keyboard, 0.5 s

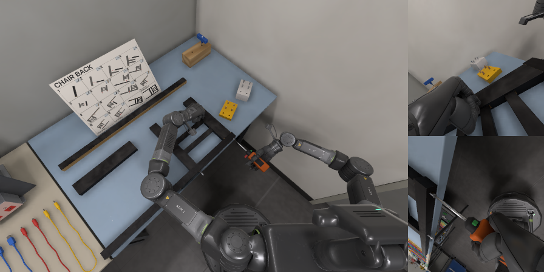R 284 921 290, -80 1 -61, -8 99 12, 0, tips 14 40 120, 17 56 122, 5 44 119, -13 54 122, -30 60 109. L 49 897 532, 31 93 22, -63 37 -68, 0, tips 21 -44 80, 17 -51 125, 6 -43 75, -10 -40 66, -23 -39 60. Base. Camera 930, 6 90 43, 100 -7 0

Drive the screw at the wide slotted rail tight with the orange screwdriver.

R> a1 w2 L> index 0 2 -1
